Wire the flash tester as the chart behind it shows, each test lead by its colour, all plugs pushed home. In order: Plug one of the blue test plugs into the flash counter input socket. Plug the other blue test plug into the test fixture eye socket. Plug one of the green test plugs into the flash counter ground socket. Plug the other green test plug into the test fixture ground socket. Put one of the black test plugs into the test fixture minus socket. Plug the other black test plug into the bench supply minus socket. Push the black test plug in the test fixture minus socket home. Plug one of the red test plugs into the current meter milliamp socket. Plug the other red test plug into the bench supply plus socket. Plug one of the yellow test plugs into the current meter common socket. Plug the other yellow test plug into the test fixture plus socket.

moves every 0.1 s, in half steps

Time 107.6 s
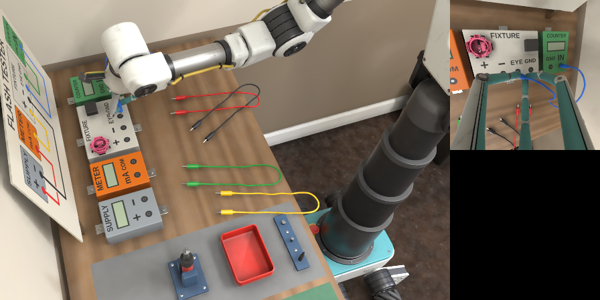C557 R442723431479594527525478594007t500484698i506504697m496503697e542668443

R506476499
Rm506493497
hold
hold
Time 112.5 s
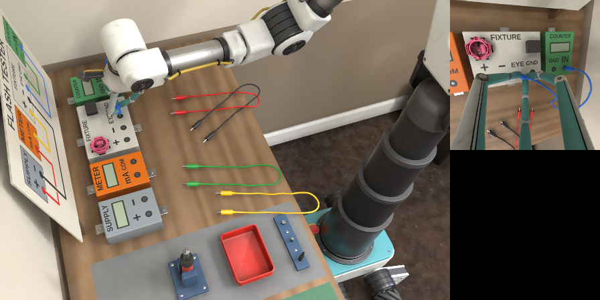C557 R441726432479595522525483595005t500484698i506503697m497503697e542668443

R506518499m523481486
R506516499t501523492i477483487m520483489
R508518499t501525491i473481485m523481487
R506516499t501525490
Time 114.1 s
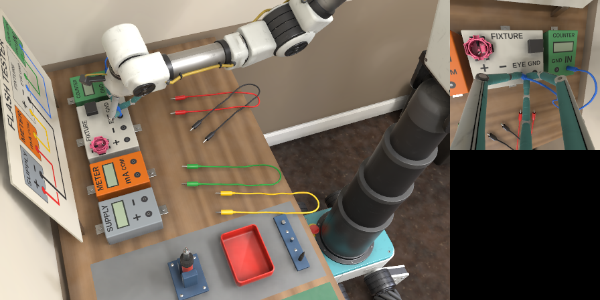C557 R441729431479595522525484595005t500486697i507504698m499505696e542668443

R503498500500500497500t500499500i501500500m500501500
R502492501493500492500
R498484503484502485500
R495478504479502482500
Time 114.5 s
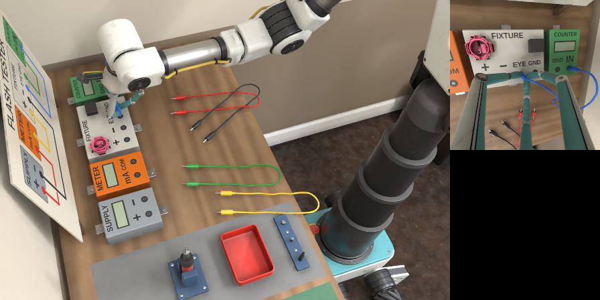C557 R441728431484597518524487596010t500484697i509505698m498507697e540667443

R496474502476502479500m501499499
R496474499477502478500m501498499
R496476499478502479500
R498484499485502486500t500499501i504503501m492502502
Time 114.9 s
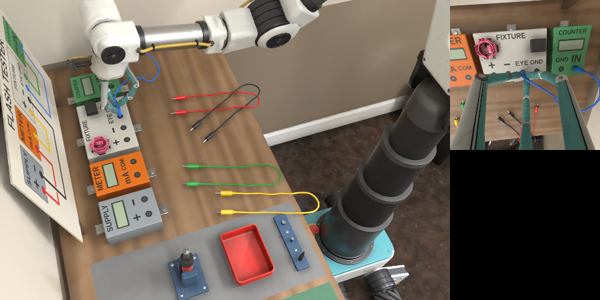C557 R440724430497600503525498597008t500485697i509504698m498506696e533661442

Rt500498502i505504501m490503503
Rt500499502m491502502
Rt500498502i499499501m499498502
R503496500t500503501i497498501
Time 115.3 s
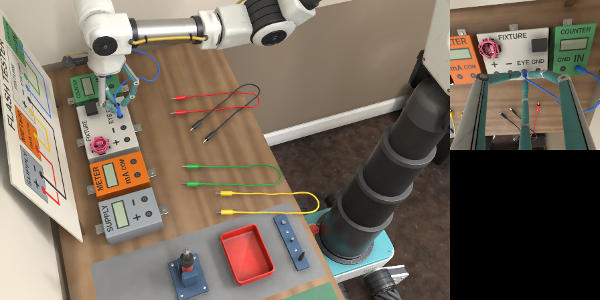C557 R440723430500600500525500597018t500483699i513507699m488508699e531660442

Rt500504500i496498500m503498500
Rt500506500i495498500m505497500
Rt500505500i495498500m505497500
Rt500505500i496497500
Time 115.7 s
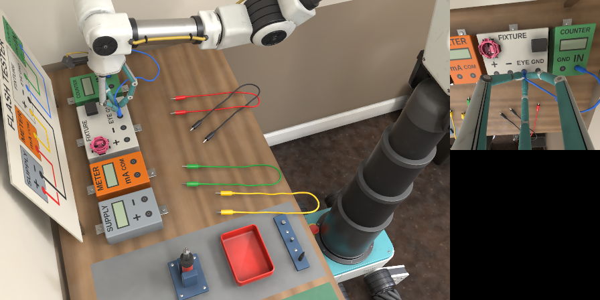C557 R440723430500600500525500597006t500489700i507505700m493504700e531660442

Rt500505500i496497500m505497500
Rt500505500i495497500m501500500
Rt500504499i496497498m505497498
Rt500510496i488493495m512493495
Rt500514494i482489492m518490492
Rm518490492
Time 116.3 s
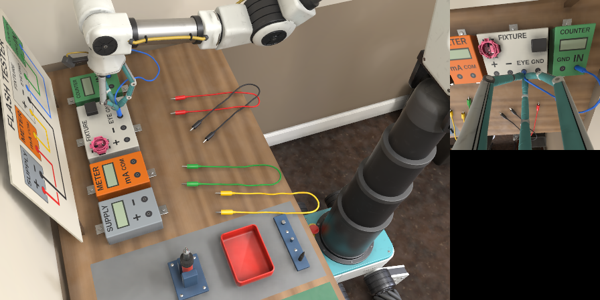C557 R440723430500600500525500597000t500492700i506504700m496503700e531660442

R503500500t500514494
R503506500t500511496i487492495m512492495
R503514500t500509497i489494496m509493496
R504520498t500510496i488493495m511493495
R507528498t500511496i486492494m512492494
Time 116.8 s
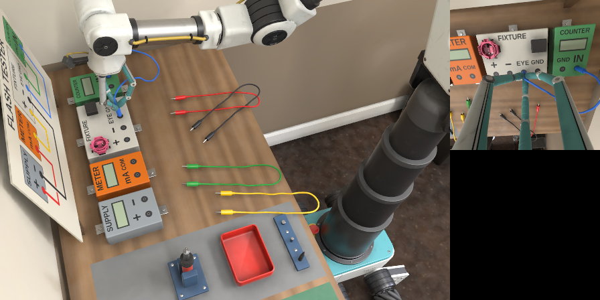C557 R440724430499600500525500597000t500492700i506503700m496503700e531660442

R511534498t500512496i485491494m514491494
R513538500t500513496i484490494m515490494
R513542500t500514495i482490493m516489493
R509536502t500515494i481489492m518488492
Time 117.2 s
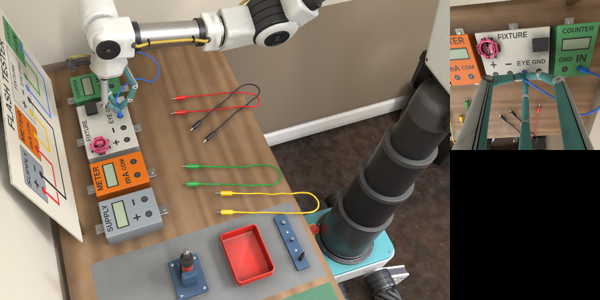C557 R441726430499600500525500597000t500492699i506503699m496504699e532660442

hold
hold
hold
R504518501t500520493i476486489m523486489
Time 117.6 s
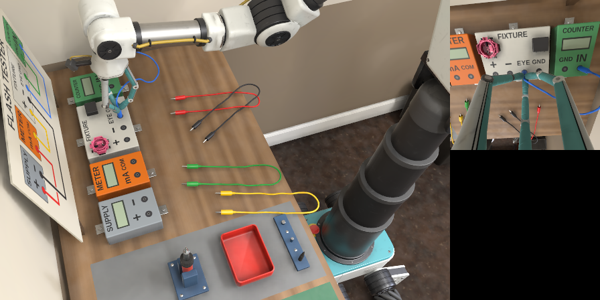C557 R441726430498600500525501597000t500492699i506503699m497503699e532660442

R503502500
R503498500t500513496i484491493m514491493
Rt500499499i500500498m498500498
Rt500489500i511507500m486506500
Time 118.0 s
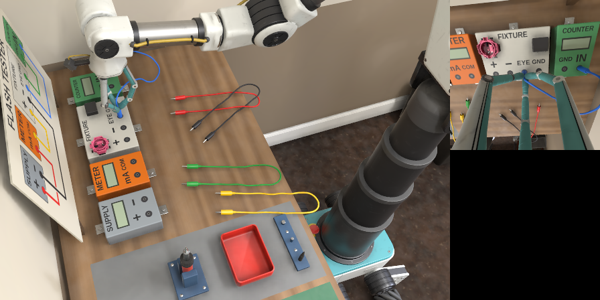C557 R441725430500600500525500597001t500491699i506503699m496504699e532660442

Rt500487501i513508501m485507501
Rt500490501i512507502m488507502
Rt500497501i504502501m496503501
hold
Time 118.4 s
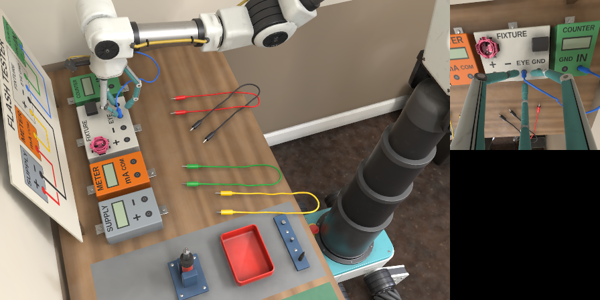C557 R441726430500600500525500597030t500478700i519511700m482511700e532661442

R502492497t500503500i498499500m502499500
R501468496t500508497i491495497m510494497e490490507
R502440494t500502500i498499500m502499500
R501420496
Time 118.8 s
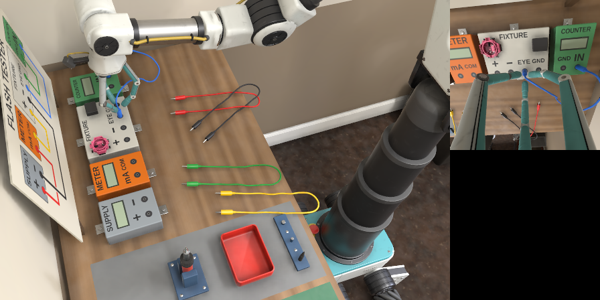C557 R441721430500600500525500597018t500484698i513508698m488507698e531660443

R504416495t500497501m496502501
R504416498
R504420498
R503444500
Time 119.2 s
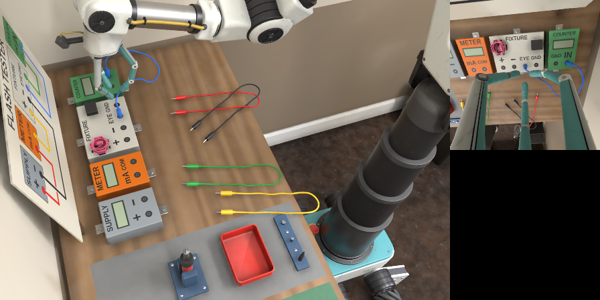C557 R441706430499600500525500597025t500481699i516509700m484509699e529658442

hold
hold
hold
hold
R503496500500498500500
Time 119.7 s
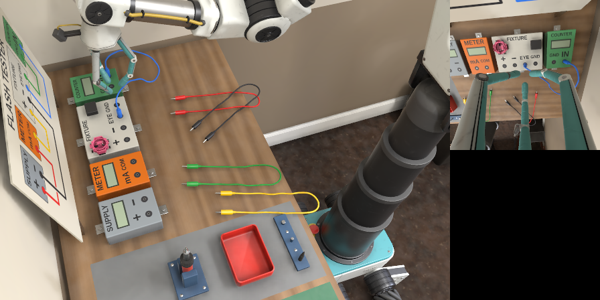C557 R441703430500600500525500597025t500481699i516509700m484509699e528657442

R503498500502494501500
R504500501502490501500
R506502502503484502500
R506504502505478504500
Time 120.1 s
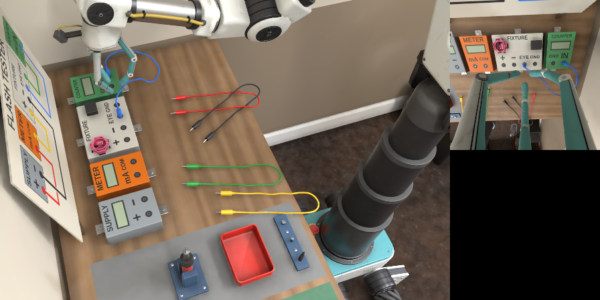C557 R441704430499600501520499598025t500481699i516509700m484509699e529657443

R508506503508472503500e507506508
R509508504509466504500e511508506
R508508506512460504500e512510507
R509508504514454505500e514512511
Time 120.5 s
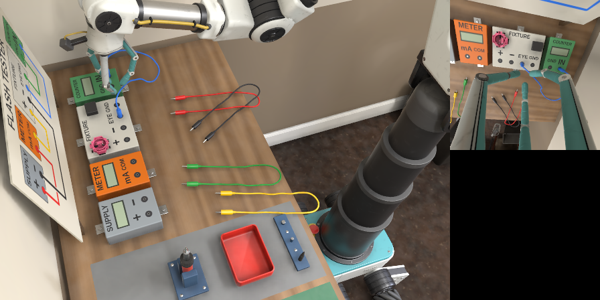C557 R442705431496600506499494600025t500481699i516509700m484509699e531659444

R511510506515448504500e516514512
R512510504516442505500e519514514
R513512502518436503500e521516516
R516514502522432501500e525516516
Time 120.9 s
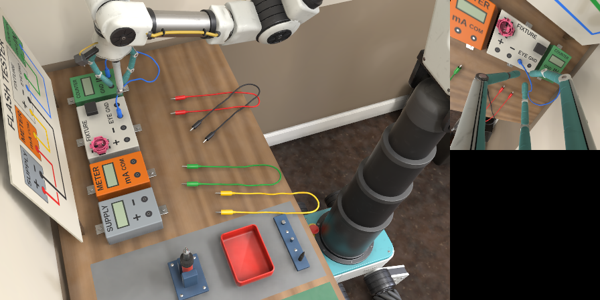C557 R443708433490599513464484592025t500481699i516509700m484509699e535662446

R517512500523428500500e525518516
R518512499524424498500e527518518
R521512496527420498500e530520520
R523512492528416496500e533518520
